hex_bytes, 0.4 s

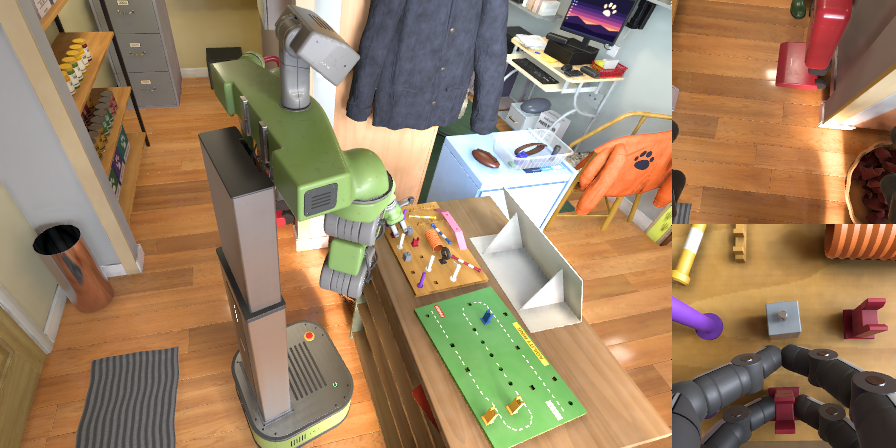R 302 1043 1041, 41 91 12, 28 0 -96, 0, tips 18 -7 147, 18 5 147, -18 12 147, -18 -12 147. L -288 779 1416, -16 87 47, 95 0 32, 126, tips 18 74 147, 18 -74 147, -18 -74 147, -18 74 147. Base. Camera 1093, 4 70 71, 100 -6 0

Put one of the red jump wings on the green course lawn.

98A8645087E57EA838FFF800800800800800800800800800800800800800800800800800800000800800800800800800800800800800800800800800800
